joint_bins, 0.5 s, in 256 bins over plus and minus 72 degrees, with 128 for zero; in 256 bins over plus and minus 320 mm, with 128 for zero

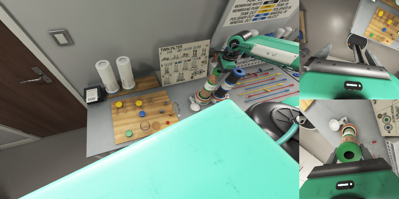R joints 84 99 -94 108 -93 81 -48, 391 -612 256, -1 -1 -100, 85 -53 0, 68. L joints -10 129 34 123 132 -84 46, 403 297 549, 0 0 -100, 0 -100 0, 110. Torso joints 830. Base. Head -25 57. Camera 117 -33 748, 49 -23 -84, -43 -90 0

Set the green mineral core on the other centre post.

127 128 127 127 128 126 128 191 128 128 128 128 128 128 128 255 128 128 128 128 128 128
